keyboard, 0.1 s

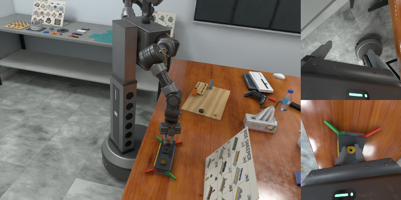R 167 928 1065, 0 100 0, 99 0 11, 25. L 32 783 2307, 0 100 0, 55 0 -83, 110. Base. Camera 975, 4 53 85, 100 -7 0

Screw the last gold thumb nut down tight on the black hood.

R> r1 x25
